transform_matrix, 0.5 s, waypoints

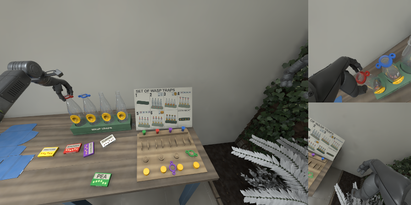R 378 -440 481, 0 0 -100, 100 -8 0, 52, tips 15 13 124, 24 80 125, 7 80 125, -10 40 66, -21 39 59. L 621 517 292, -1 -1 -100, -99 -11 1, 47, tips 15 -16 125, 24 -78 126, 6 -77 125, -10 -41 61, -21 -40 56. Base. Head 0 36. Camera 83 0 643, 81 0 -59, 0 -100 0
right matrix: 0.085 0.996 -0.001 0.378 0.996 -0.085 0.000 -0.440 0.000 -0.001 -1.000 0.481; gripper: 0.052; thumb: 0.015 0.013 0.124; index: 0.024 0.080 0.125; middle: 0.007 0.080 0.125; ring: -0.010 0.040 0.066; little: -0.021 0.039 0.059
left matrix: 0.106 -0.994 -0.010 0.621 -0.994 -0.105 -0.008 0.517 0.007 0.011 -1.000 0.292; gripper: 0.047; thumb: 0.015 -0.016 0.125; index: 0.024 -0.078 0.126; middle: 0.006 -0.077 0.125; ring: -0.010 -0.041 0.061; little: -0.021 -0.040 0.056
base: 0.000 0.000 0.000
head: 0.002 0.627

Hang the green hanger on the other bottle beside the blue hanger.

right matrix: 0.085 0.996 -0.002 0.378 0.996 -0.085 0.001 -0.440 0.001 -0.002 -1.000 0.481
left matrix: 0.088 -0.996 -0.012 0.616 -0.996 -0.088 -0.009 0.499 0.008 0.012 -1.000 0.337; thumb: 0.015 -0.015 0.125; middle: 0.006 -0.078 0.125; ring: -0.010 -0.041 0.065; little: -0.021 -0.039 0.059
head: 0.004 0.629
